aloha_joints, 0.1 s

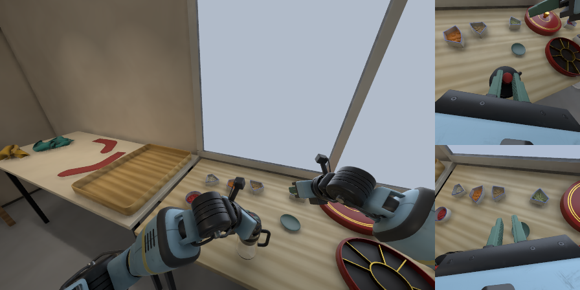R joints 99 40 -68 98 -130 63 38, 670 -167 203, 67 24 -70, 34 -94 -1, 19. L joints 71 15 -47 116 -153 84 26, 538 -10 177, 60 -45 -66, -60 -80 0, 21. Torso joints 385. Base. Camera 210 21 580, 88 20 -44, 22 -97 0
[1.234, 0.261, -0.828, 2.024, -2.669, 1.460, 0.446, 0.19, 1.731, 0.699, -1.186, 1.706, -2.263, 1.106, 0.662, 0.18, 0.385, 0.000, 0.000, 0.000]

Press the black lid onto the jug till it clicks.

[1.226, 0.260, -0.838, 2.001, -2.665, 1.459, 0.441, 0.00, 1.733, 0.696, -1.185, 1.700, -2.260, 1.105, 0.658, 0.18, 0.385, 0.000, 0.000, 0.000]
